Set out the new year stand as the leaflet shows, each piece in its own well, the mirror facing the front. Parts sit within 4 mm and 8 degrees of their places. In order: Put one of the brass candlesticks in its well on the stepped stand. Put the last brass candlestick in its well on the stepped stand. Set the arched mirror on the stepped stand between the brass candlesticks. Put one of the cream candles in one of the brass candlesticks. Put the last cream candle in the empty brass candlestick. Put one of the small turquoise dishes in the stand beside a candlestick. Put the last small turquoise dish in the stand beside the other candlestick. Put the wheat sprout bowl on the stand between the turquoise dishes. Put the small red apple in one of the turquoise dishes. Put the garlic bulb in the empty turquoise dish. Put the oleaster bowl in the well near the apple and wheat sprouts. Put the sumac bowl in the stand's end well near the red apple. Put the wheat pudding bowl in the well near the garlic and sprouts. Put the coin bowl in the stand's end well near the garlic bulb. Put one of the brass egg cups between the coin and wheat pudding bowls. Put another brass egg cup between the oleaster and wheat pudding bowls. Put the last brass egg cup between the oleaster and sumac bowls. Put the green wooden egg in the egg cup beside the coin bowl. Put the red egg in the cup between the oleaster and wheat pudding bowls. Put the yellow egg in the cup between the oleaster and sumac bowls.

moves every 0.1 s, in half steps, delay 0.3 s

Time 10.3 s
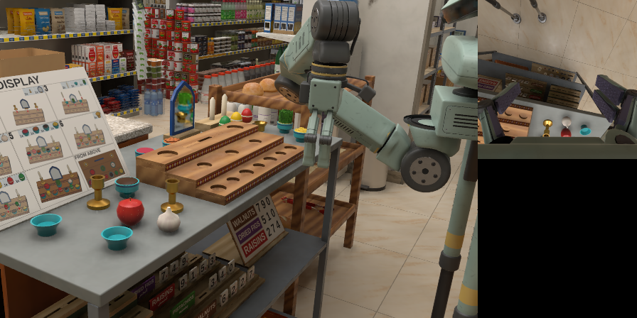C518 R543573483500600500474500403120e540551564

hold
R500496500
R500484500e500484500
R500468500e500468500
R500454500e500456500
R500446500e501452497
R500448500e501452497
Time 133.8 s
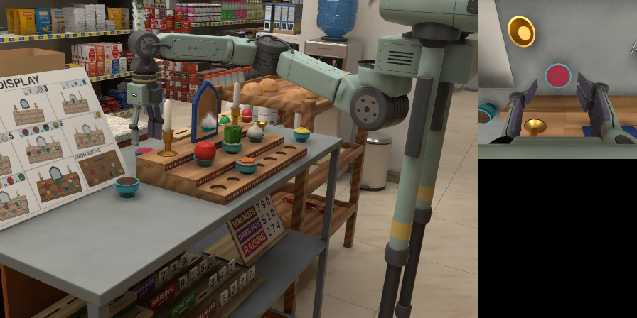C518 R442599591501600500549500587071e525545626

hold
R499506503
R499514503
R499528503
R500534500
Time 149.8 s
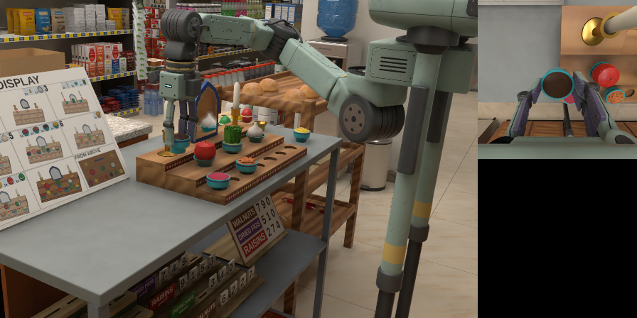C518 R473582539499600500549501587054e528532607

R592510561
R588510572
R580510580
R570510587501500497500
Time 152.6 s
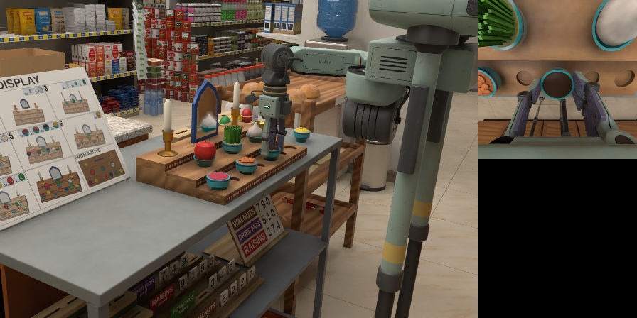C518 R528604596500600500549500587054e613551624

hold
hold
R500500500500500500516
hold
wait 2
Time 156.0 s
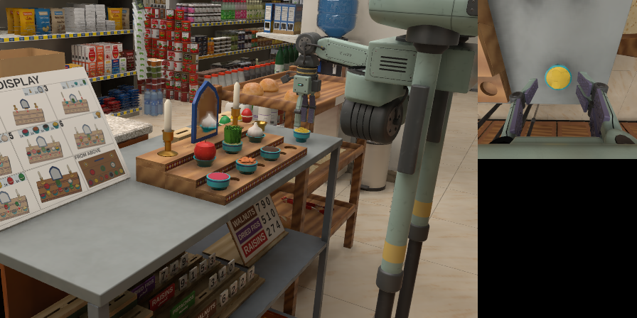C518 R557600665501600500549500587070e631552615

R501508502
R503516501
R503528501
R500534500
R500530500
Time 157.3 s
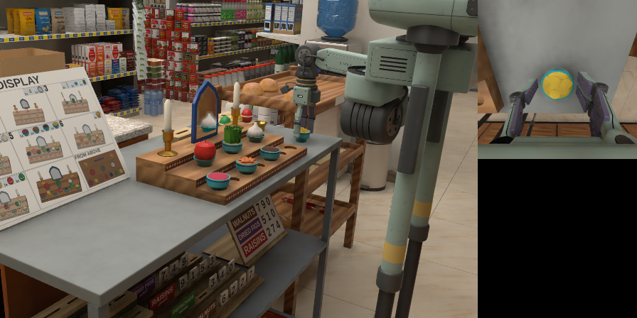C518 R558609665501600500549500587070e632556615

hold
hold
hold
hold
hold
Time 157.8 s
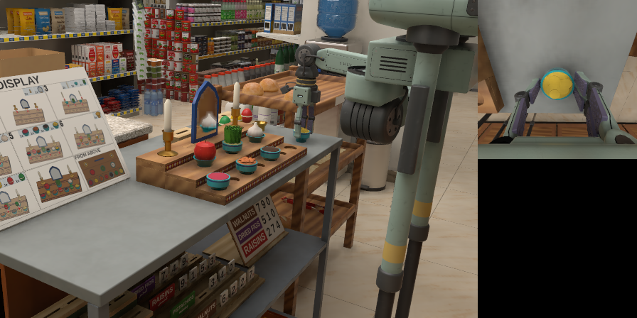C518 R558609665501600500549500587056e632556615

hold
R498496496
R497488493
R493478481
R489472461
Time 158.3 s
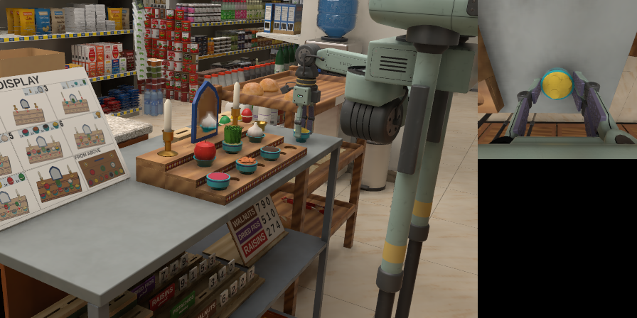C518 R558609665501600500549500587054e632556615

R481468440
R476466423
R472468410498502501500
R471472408
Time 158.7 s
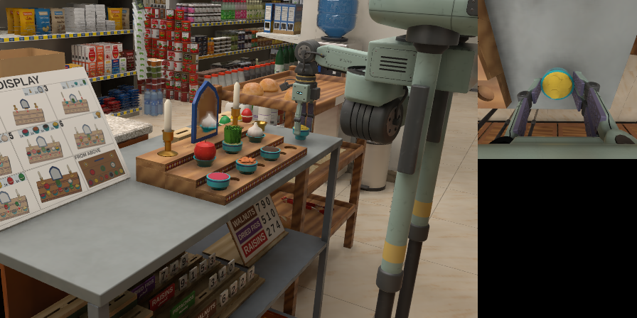C518 R556605661501600500549500587054e632554614

R472476410
R472480414
R475486426
R481496440
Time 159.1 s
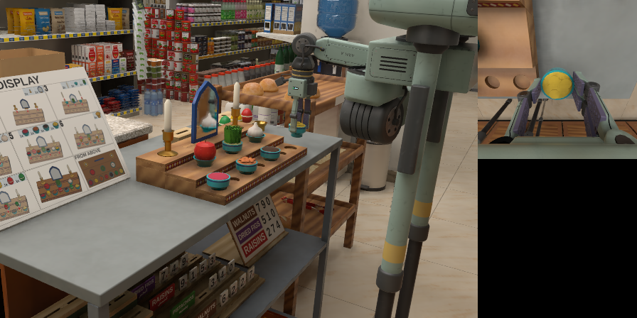C518 R550598643500600501549499587054e634550612

R487508462e498510505
R494520483e500516504
R498522496
R500514500
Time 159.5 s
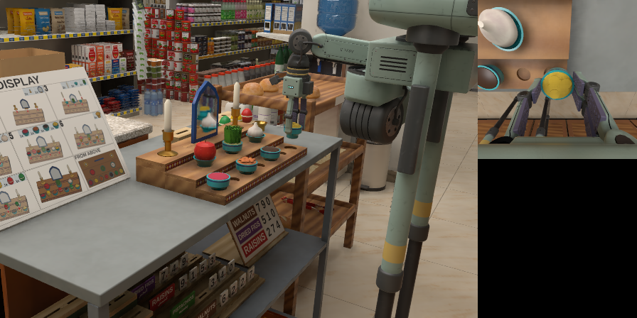C518 R546595627500600500549499587054e634546611

R500506500
hold
hold
hold
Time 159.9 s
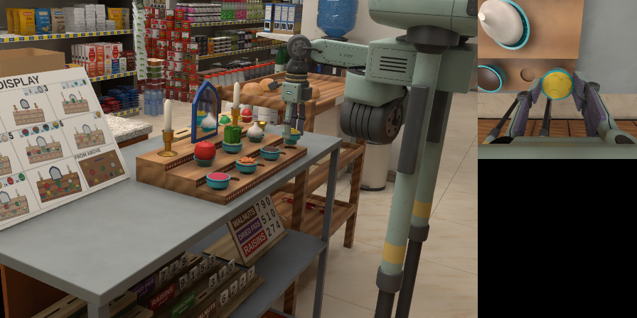C518 R545599625500600500549500587054e633549612

R501510502
R502520504
R501522502
R501516502
R500510500
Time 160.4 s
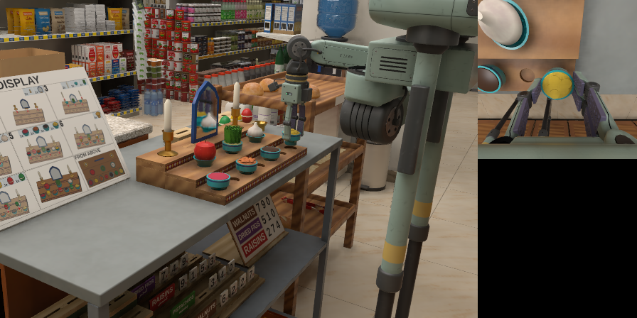C518 R545600625500600500549500587054e634549612

R500506500
hold
R500500500
hold
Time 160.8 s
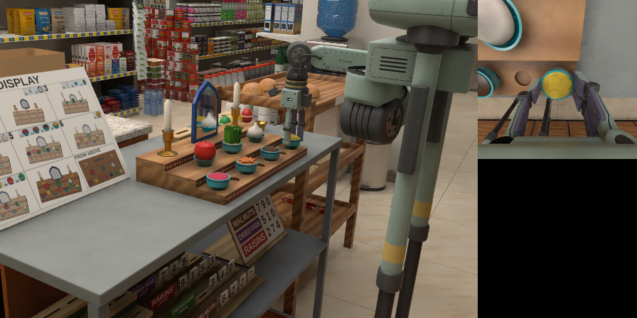C518 R545604626500600500549500587054e634551612

hold
R500500500500500500510
hold
hold
hold
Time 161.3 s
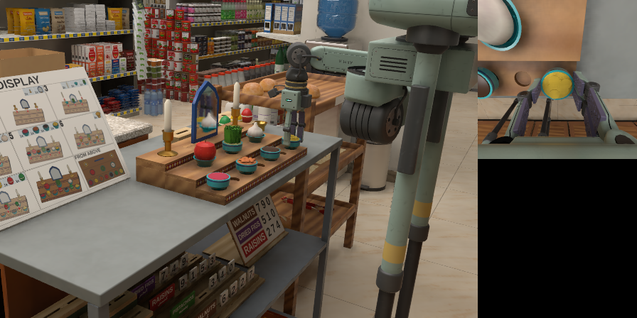C518 R545604626500600500549500587054e634551612

R500492500
R500480500
R497462508
R493442523500502500500
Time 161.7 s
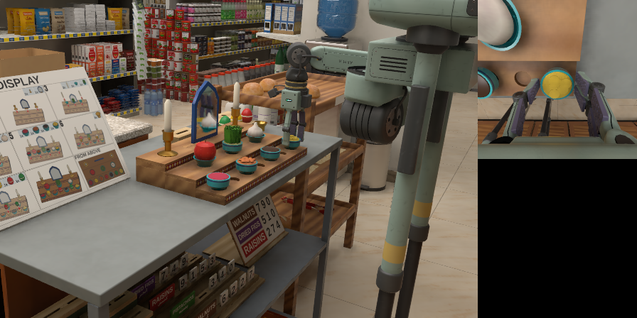C518 R545604626500600500549500587064e634551612

R485436544500504500500
R478448567500506500500
R473468589500506500500
R469486605502508499500
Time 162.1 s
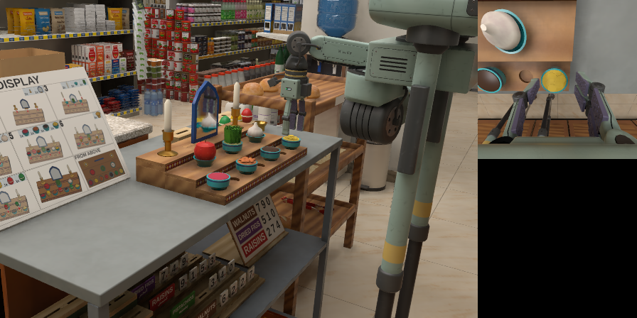C518 R544595629500600500550500586064e633548612

R467500610502508499500
R466510612502508499500
R464518613503508501500
R466524612503508501500
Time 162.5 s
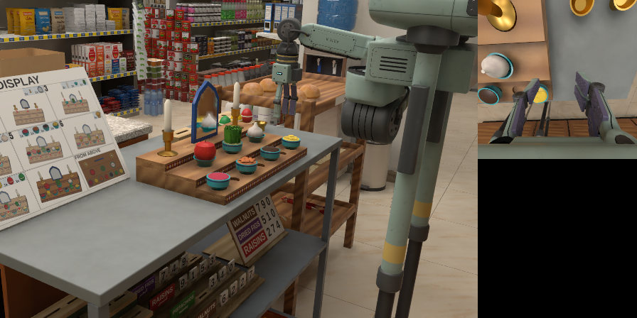C518 R538589648500600499555500584064e623544617

R467526610503508501500
R467528612503508501500
R470530597504508500500
R474530578504506498500
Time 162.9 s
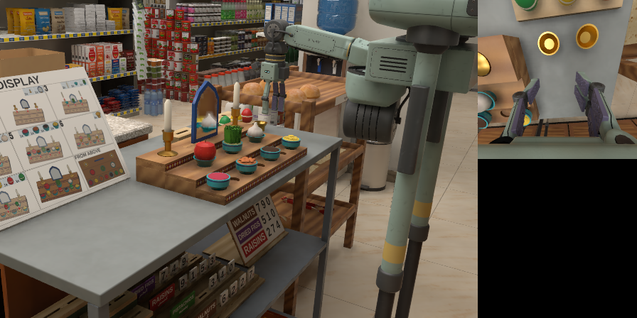C518 R531592672500600499559501581064e609545624

R484532551504504498500
R492530526
R499526507
R501516502
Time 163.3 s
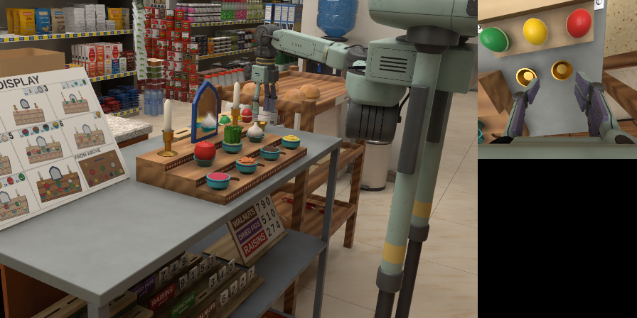C518 R525598690500600499563501578064e592549629

hold
R500504500
hold
hold
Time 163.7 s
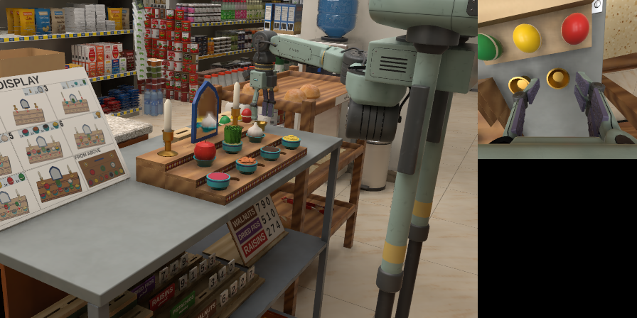C518 R524602692501600500564500577064e589551630

hold
R500510500
R500520500
R501526502
R501522502
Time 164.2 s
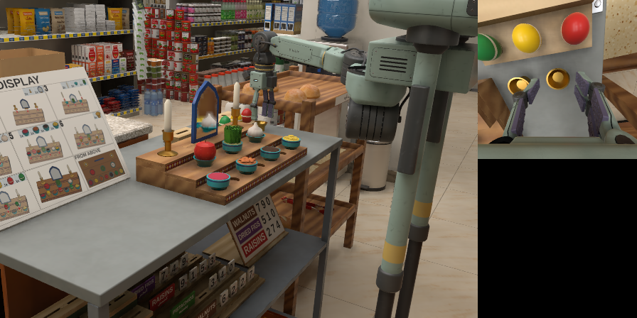C518 R524603692501600500564499577064e589552630

R500516500
R500510500
R500506500
hold
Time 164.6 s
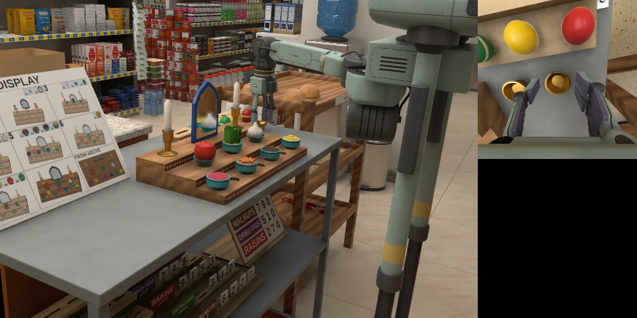C518 R524608692501600500563499577064e590554630

hold
hold
R500500500500500500476
hold
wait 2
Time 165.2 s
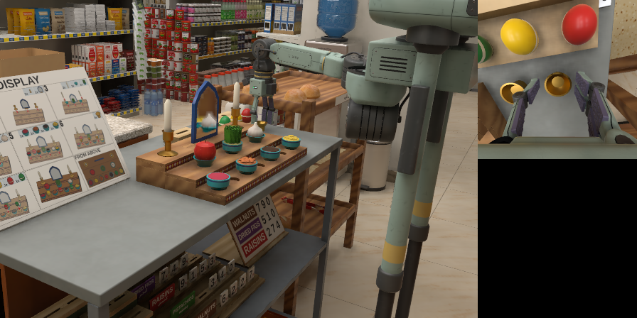C518 R524609692501600500564499577064e590554630

hold
hold
hold
hold
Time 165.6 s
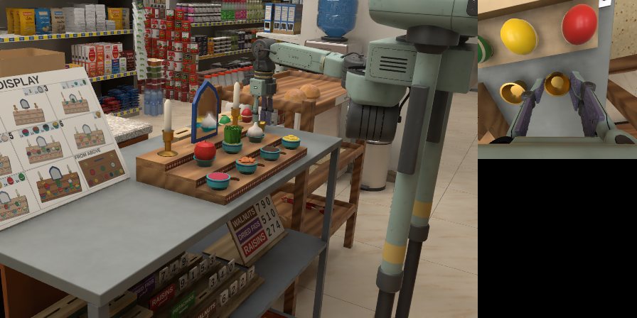C518 R524609692501600500564499577045e590554630

R500494500
R499484498
R501468488500504500500
R506454471500508500500
R509446448500512500500
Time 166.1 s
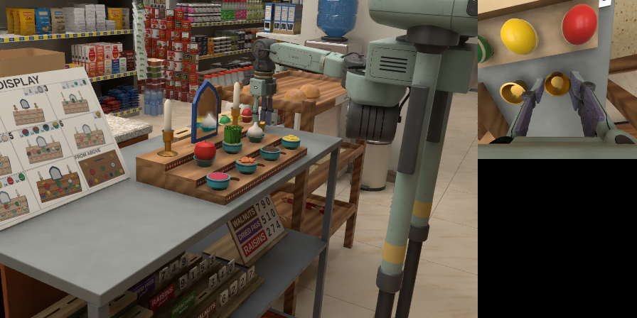C518 R524608692501600500564499577044e590554630

R512450424498518501500
R514458410498522501500
R515464398498526501500
R515472398497526499500e556484479
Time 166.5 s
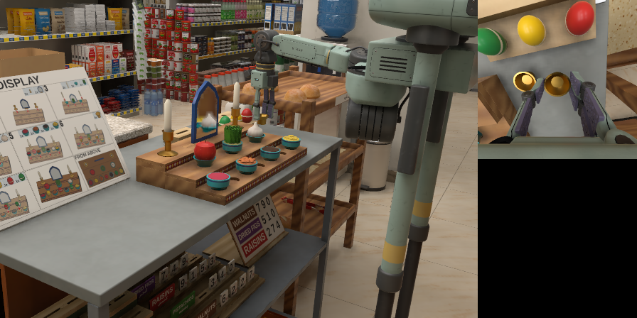C518 R525600686500600501567499574044e595550629

R516476396497526499500
R516480396496526500500
R516482396496526500500
R515486394497526499500
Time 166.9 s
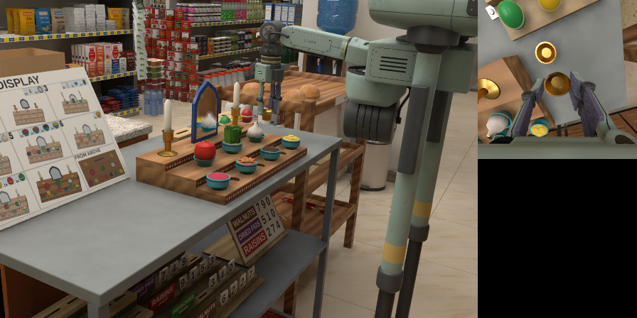C518 R528592666500600502579499561044e608544624

R515490394497526499500
R515494394498526501500
R515498394498526501500
R514508401497524499500
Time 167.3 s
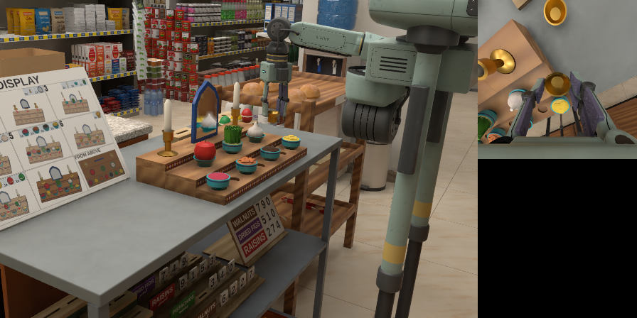C518 R532588644500600501589499545044e618540619

R513520408497522499500
R511530427496518502500
R507538453496512502500
R502540475498506501500
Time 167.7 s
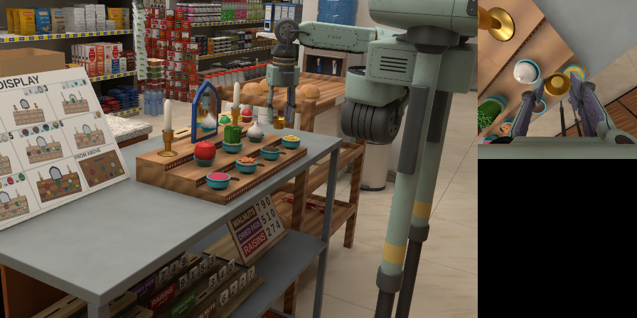C518 R535588622500600501596499528044e625535614

R500534491
R499524498
R500514500
R500508500
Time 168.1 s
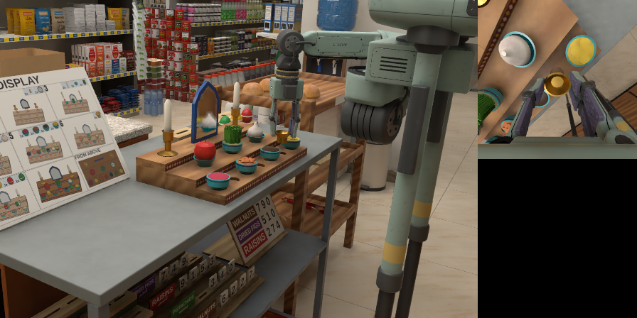C518 R537596611500600500598500518044e627536612

hold
hold
hold
R501510502
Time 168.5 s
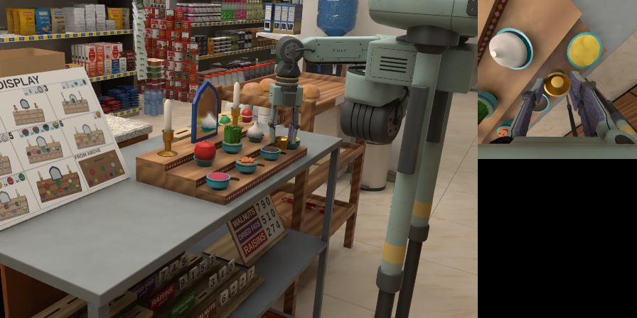C518 R537600611500600500598500518044e627537613

R501520502
R501522502e498514505
R501516502e498514505
R500510500
R500508500
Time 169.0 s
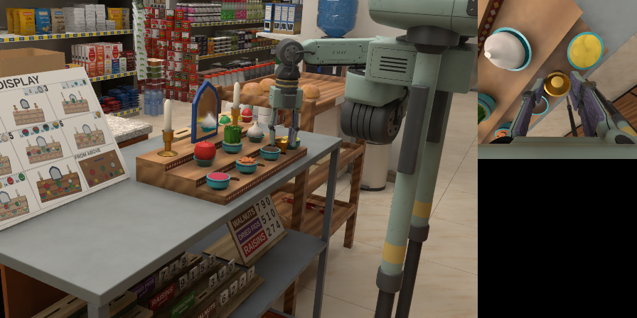C518 R537602611500600500598500518044e627538613

hold
hold
hold
R500500500500500500511
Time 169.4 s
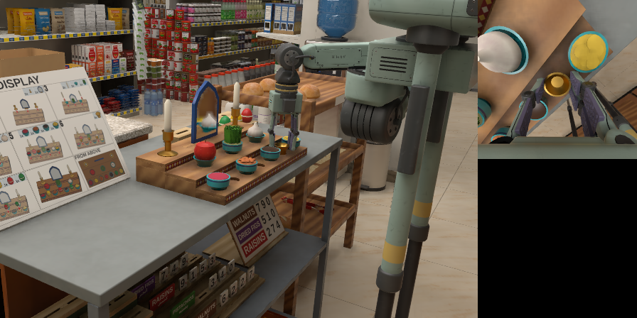C518 R537604611500600500598500518044e627540614

hold
hold
hold
R500494500
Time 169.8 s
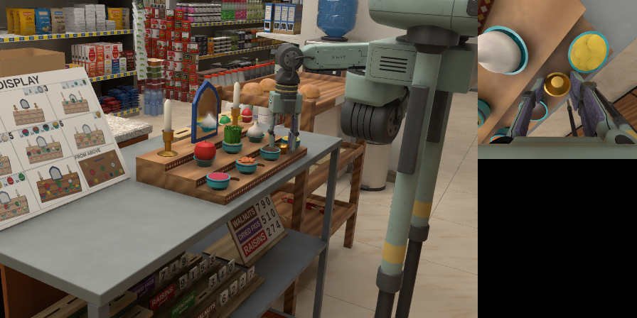C518 R537605611499600500598500518046e627540614

R499482498
R500472500
R500464500
R500464500
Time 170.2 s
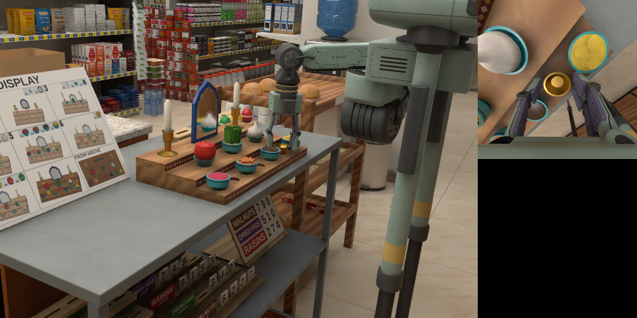C518 R537604611499600500598500518056e627540614

R500468500
R500478500
hold
R500498500
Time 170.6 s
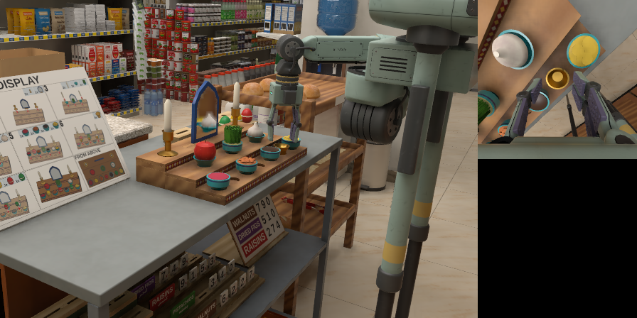C518 R537597611499600500598501518056e627537613

hold
hold
B500502500
B499508500
B497518500
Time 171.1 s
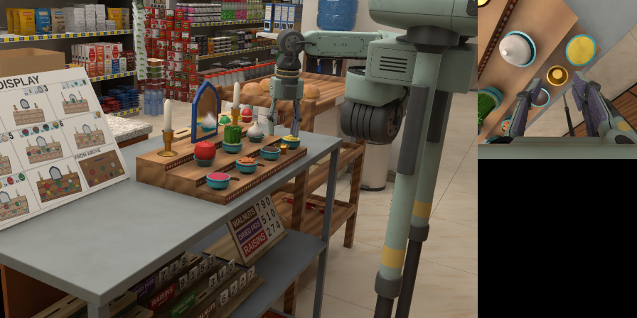C518 R537594611500600500598500518056e627536612

B495527500
B494534500
B495535500
B495535500
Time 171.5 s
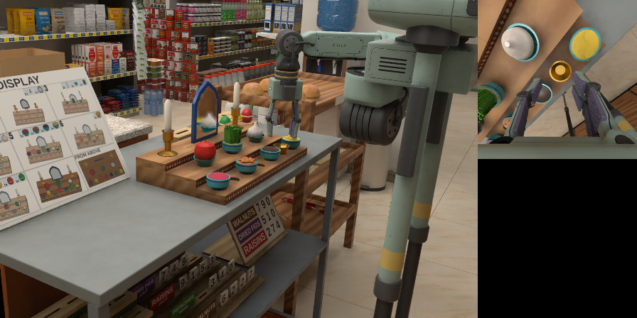C518 R535595607499600500598501518056e626536609

B495531500
B496524501
B497516500
hold
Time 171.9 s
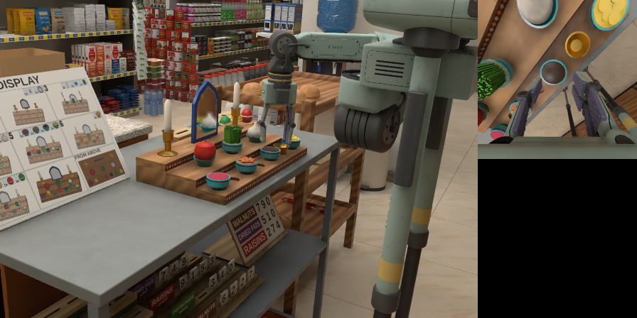C518 R530595592500600500598500518056e621536595

hold
hold
hold
hold
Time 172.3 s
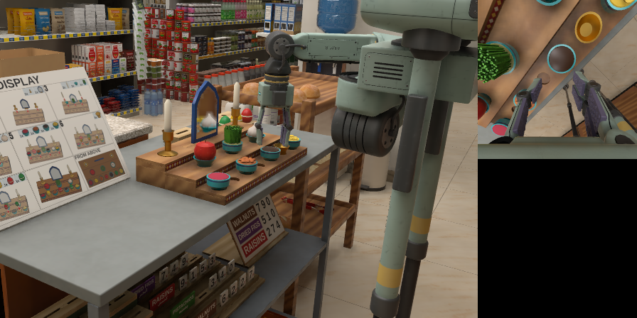C518 R528594587500600501598500518056e618536588

hold
R501500502500500500506
R504494509
R509488520
R519488546
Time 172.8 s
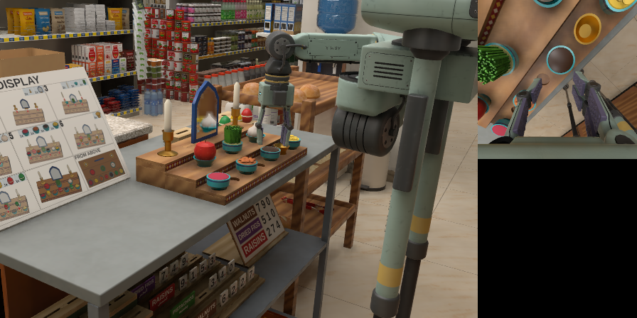C518 R528595587500600500598500518056e619536588

R528490571
R534494590
R538496597
R537498604
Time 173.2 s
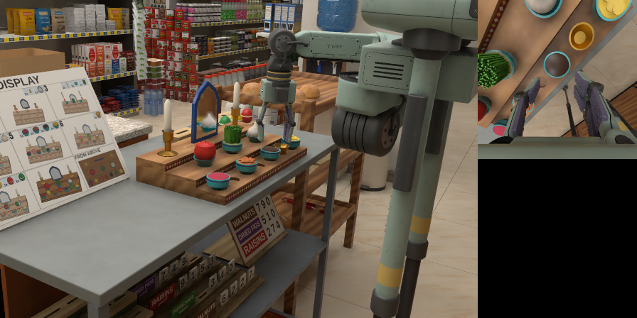C518 R530593592500600500598500518062e620536587

R530500605
R520502607
R508502609
R490502608
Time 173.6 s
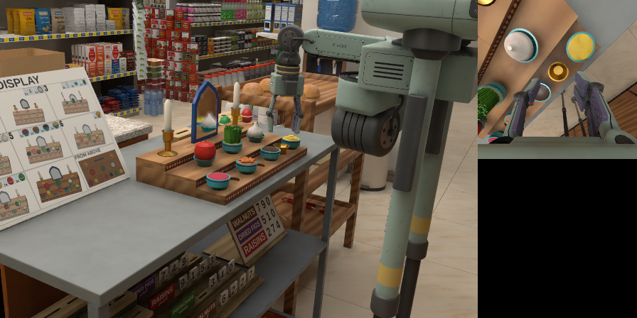C518 R537591612499600500598501518062e624540586

R474500606
R456500601
R446502597
R435504594
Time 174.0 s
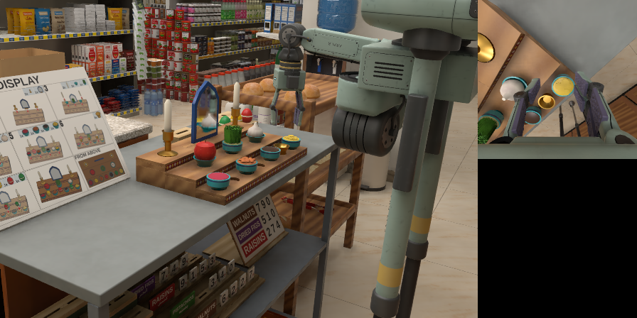C518 R540592635499600499598501518062e618542591

R431504589
R432510582
R437518575
R451530557
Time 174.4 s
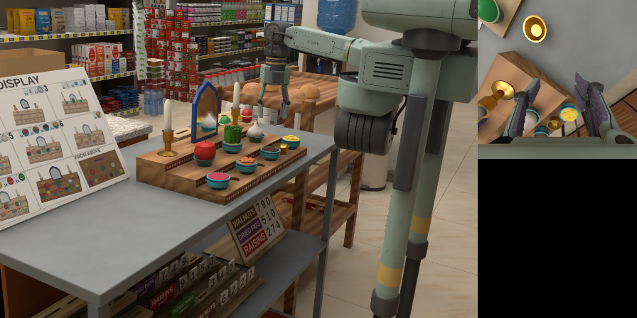C518 R529592656500600499598501518062e599544600

R466536537
R482536519
R492528506
R497518499
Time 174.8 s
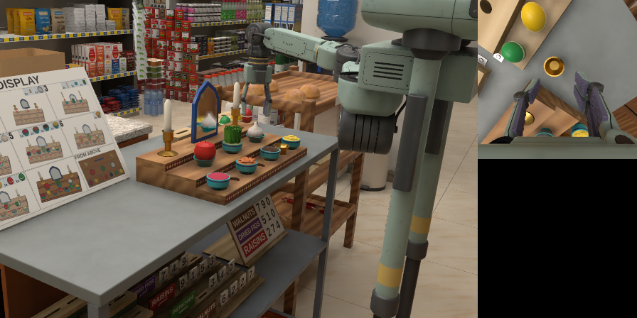C518 R517596671500600499598500518062e578547606

R497510499
R498504501500500500500
hold
R500500500
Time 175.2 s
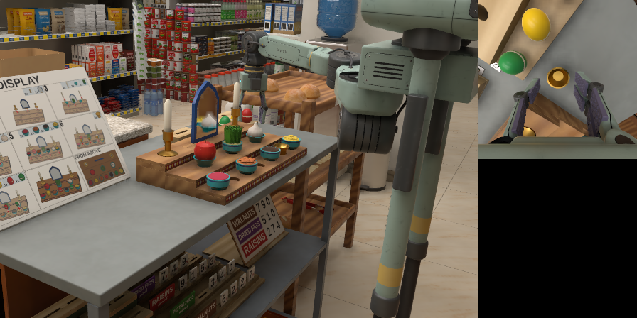C518 R515602673500600500598500518062e575550606

hold
R500502500
R500510500
R503520501
R503524501
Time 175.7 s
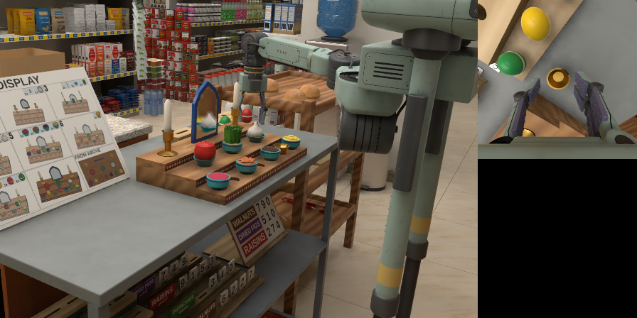C518 R515603673500600500598500518062e575550606

R500524500
R500518500
R500512500
hold
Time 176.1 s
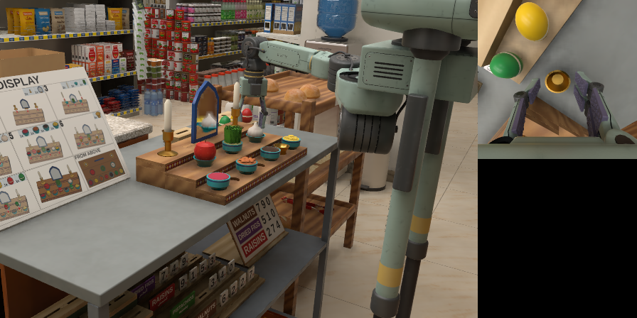C518 R515606674500600500598500518062e576552607

hold
hold
R500500500500500500479
hold
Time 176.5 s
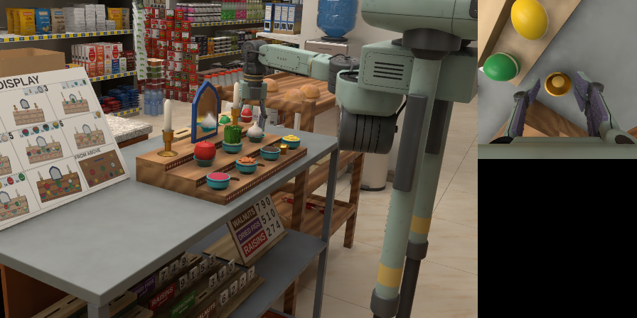C518 R515609674500600500598500518062e576553607

hold
hold
hold
hold
hold
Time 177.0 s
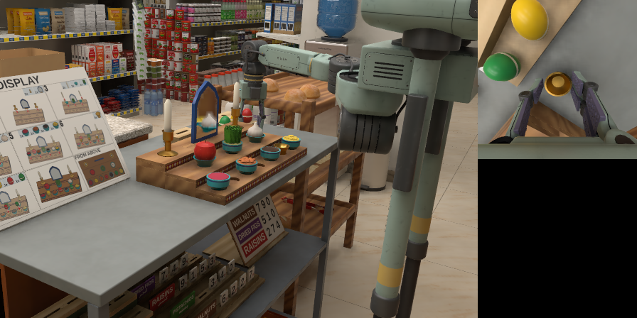C518 R515609674500600500598500518046e576553607

R500500500500500500495
R502492499
R502480499
R508462490
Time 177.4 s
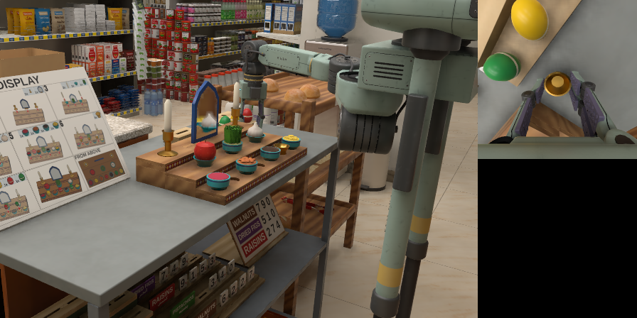C518 R515609674500600500598500518044e576553607

R516448473
R530442451
R542450428
R552460412e598480475
